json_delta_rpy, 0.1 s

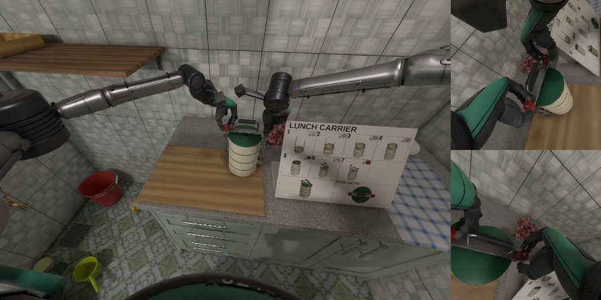R 567 -73 1139, 0 0 -100, 96 -27 0, 28, tips 15 25 124, 24 68 125, 7 69 125, -10 41 60, -22 40 54. L 567 78 1142, -1 -1 -100, -73 68 0, 18, tips 15 -30 124, 24 -62 125, 7 -64 125, -11 -43 56, -22 -42 51. Base. Head 8 45. Camera 82 11 1506, 70 10 -71, 14 -99 0

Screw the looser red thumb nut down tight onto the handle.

{"right": {"position": {"x": 0.2, "y": 0.5, "z": 0.8}, "rotation": {"roll": 0.0, "pitch": 0.0, "yaw": 5.3}, "grip": 0.31}, "left": {"grip": 0.03}}
